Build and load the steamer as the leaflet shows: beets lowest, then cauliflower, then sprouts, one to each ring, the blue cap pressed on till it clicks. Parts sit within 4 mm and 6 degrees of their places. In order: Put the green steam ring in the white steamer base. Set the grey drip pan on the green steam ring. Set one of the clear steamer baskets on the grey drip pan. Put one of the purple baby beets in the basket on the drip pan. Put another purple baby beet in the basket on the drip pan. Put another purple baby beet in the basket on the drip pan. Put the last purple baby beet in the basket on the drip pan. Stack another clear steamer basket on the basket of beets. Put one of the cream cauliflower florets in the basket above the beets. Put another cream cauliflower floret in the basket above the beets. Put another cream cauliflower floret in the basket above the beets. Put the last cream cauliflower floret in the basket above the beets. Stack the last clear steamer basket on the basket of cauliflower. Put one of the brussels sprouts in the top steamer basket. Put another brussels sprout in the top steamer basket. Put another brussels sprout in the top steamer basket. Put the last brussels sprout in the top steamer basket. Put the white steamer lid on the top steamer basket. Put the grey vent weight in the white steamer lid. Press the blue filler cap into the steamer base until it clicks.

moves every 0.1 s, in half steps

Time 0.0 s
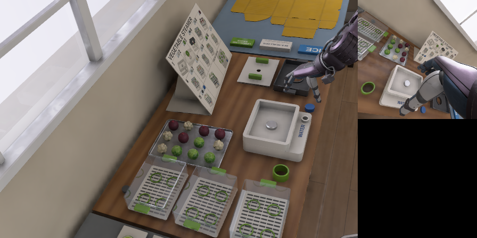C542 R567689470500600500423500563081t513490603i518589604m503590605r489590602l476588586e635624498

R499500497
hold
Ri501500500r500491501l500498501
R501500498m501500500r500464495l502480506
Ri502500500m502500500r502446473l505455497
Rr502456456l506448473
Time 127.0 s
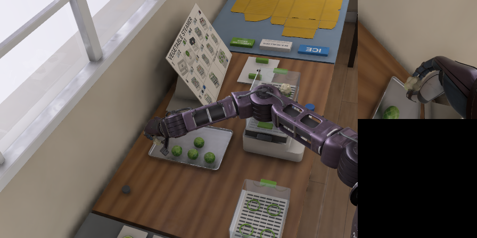C542 R454732481499594535413482545031t513517604i520560605m505560605r492534548l482534543e542689465

R503398453500450500500
R505398454500450500500
R503396453500450500500
R502400455500452500500
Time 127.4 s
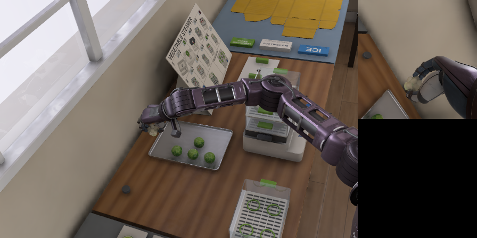C542 R454711472487593533402482512031t513517604i520560605m505560605r492535547l482535543e548684468

R501402457500454500500
R503414462498460499500e498470495
R503428469498466499500
R503458479500480500500
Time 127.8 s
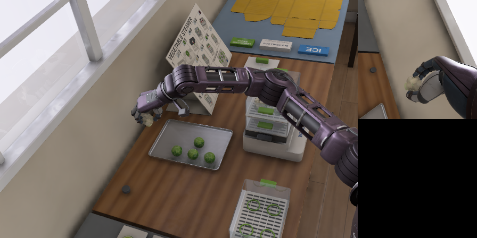C542 R454694464478594527403482484031t513517604i520560605m505560605r492535547l482535543e548679468

hold
hold
R501498498500500500500
hold
hold
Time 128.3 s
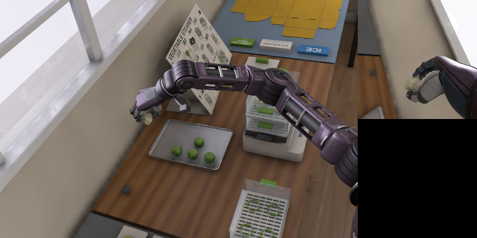C542 R454692463477594527404482480031t513517604i520560605m505560605r492535547l482535543e547678467

hold
B498500493
B495499482
R504498500 B492497468
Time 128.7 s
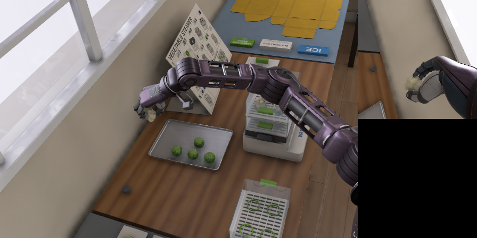C542 R458692468479594528403483483031t513517604i520560605m505560605r492535547l482535543e550678469

B489496456
B487496445
B484496436
B482496430
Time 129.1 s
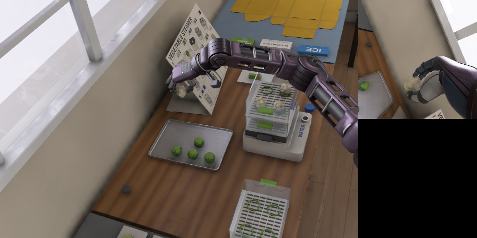C542 R484692495483594531402483500031t513517604i520560605m505560605r492535547l482535543e572678479

B481495424
B481495422
B480495421
B481495425
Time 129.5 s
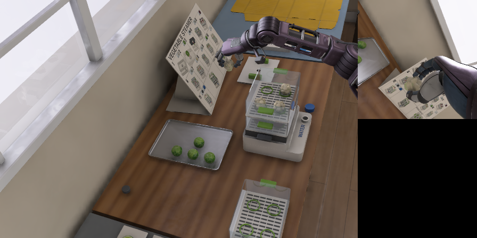C542 R525692523491594534404482522031t513517604i520560605m505560605r492535547l482535543e607678487

B482495430
B484496437
B487496447
B490497458
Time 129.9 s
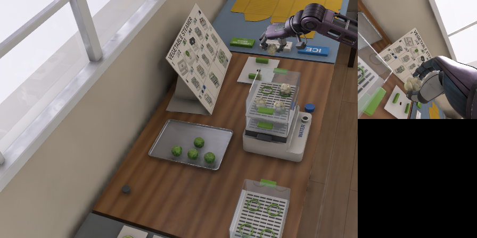C542 R560692537496594535410482539031t513517604i520560605m505560605r492535547l482535543e637678488

B493498471
B496499484
Rt500512498r500501500
hold
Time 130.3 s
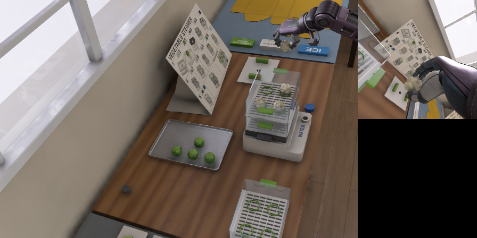C542 R569692540498594535411482542031t513516604i520560605m505560605r492535547l482535543e646678487

hold
hold
hold
R495498487500488500500
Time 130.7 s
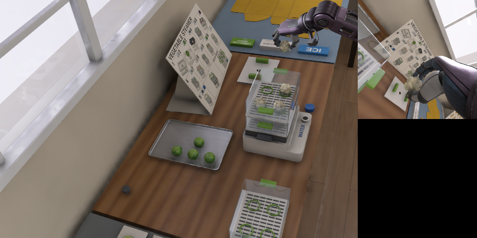C542 R568692540498594535411482542031t513516604i520560605m505560605r492536547l482535543e645678487

R486500477500472500500
R479500469500460500500
R476502465500454500500
R475502463500450500500
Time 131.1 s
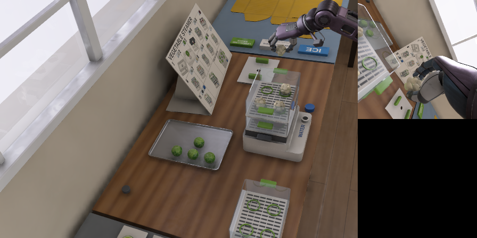C542 R563692534488594533403483514031t513516604i520560605m505560605r492536547l482535543e645679487

R475504463500450500500
R475508463500450500500
R473510462500448500500
R473516462500448500500
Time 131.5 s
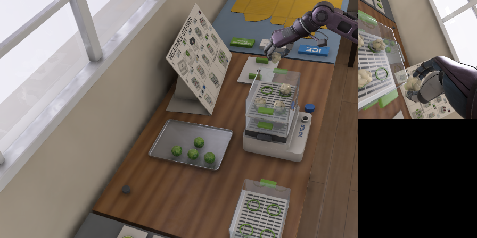C542 R558694526477594527404483478031t512516604i520560605m505560605r492536547l482535543e642680487

R473524462500450500500
R473540462500452500500
R474554465500452500500
R480560471500460500500e473518501
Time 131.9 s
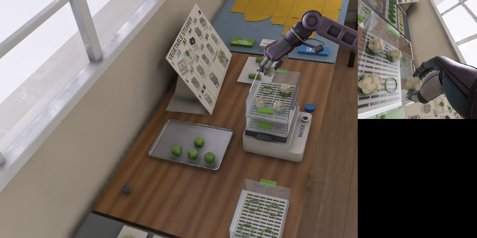C542 R553702519470594519415483450031t512516604i520560605m505560605r492536547l482535543e635684488

R487554479500472500500
R495534487
R499512493500496500500
hold
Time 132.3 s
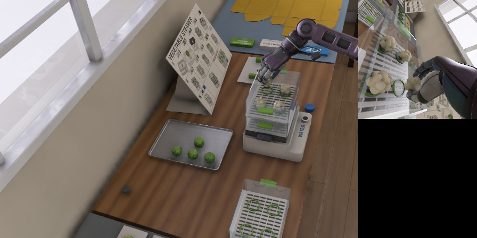C542 R551710517468594514422482440031t512516604i520560605m505560605r492536547l482535543e633686488

hold
R501512498
R501524498
R502528496
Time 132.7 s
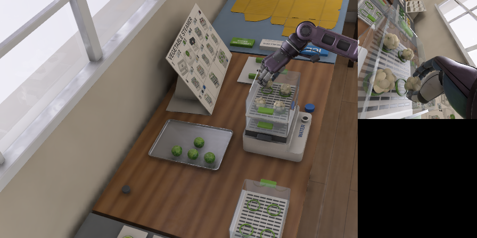C542 R551713517468594514422482440031t512516604i520560605m505560605r492536547l482535543e633687488

R500524496
R500512496
hold
hold
Rt500509499i500497500m500495499
